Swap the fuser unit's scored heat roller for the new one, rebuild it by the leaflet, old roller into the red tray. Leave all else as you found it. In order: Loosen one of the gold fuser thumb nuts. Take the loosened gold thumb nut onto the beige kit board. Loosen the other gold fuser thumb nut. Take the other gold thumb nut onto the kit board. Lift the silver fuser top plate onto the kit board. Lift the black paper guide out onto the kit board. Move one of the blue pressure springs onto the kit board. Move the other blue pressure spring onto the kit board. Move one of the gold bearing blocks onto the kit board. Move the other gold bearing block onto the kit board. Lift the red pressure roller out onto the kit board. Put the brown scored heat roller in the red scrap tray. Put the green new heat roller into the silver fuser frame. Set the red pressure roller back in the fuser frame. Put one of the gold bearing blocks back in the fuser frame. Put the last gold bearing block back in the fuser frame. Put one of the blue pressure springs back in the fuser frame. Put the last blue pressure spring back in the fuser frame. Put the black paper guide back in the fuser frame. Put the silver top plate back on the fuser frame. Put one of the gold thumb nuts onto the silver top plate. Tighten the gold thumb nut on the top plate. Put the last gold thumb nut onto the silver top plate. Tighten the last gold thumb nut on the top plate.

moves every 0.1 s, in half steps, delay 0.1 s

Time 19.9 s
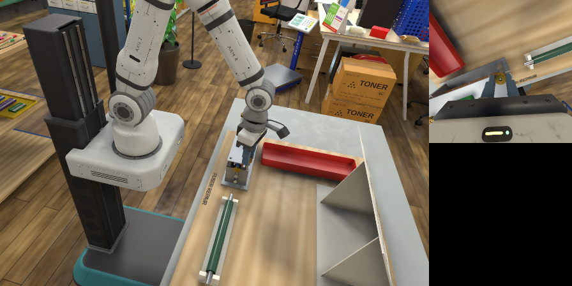C539 R536653420499600501452500412023e476525435

hold
R500500500500500500500
hold
hold
hold
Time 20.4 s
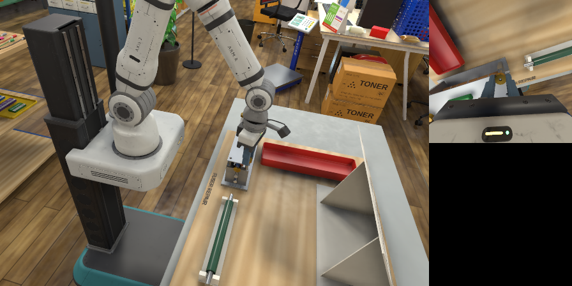C539 R536653420499600501452500412023e476525435

R500500500500500500510
R500500500500500500509
hold
hold
hold
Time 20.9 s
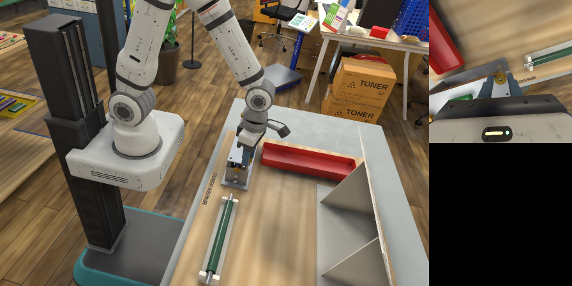C539 R536653420499600501452500412032e476525435

hold
R500500500499518499500
R500500500499562499500
R499500501500600500500
R499500501500614500500
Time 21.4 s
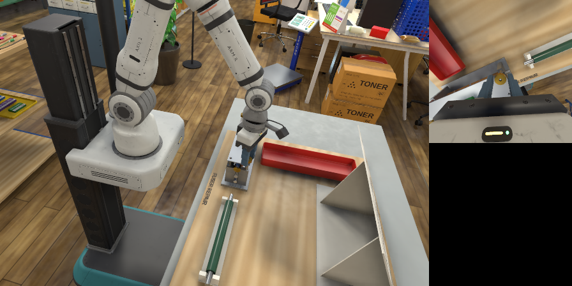C539 R536653420500600500437500423032e476525435

R500500500500616500500
R500500500501616499500
R500500500501618499500
R500500500501618501500
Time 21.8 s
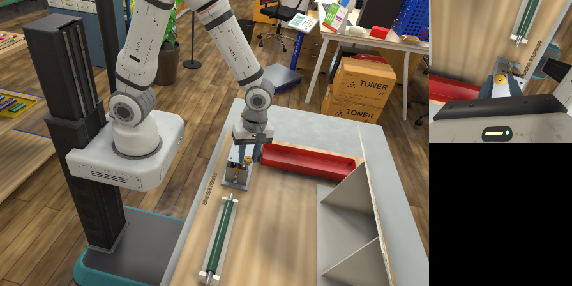C539 R536654420500600500400500505032e476525435

R500498500501616501500
R500500500501616499500
R500500500501616499500
R500500500501618501500
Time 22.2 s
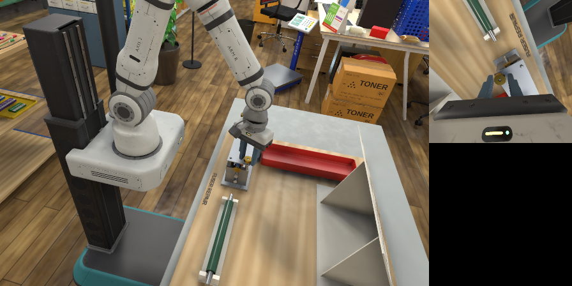C539 R536654420501600500438501578032e476525435

R500500500501618501500
R500500500500616500500
R499498501501616499500
R500498500501616499500
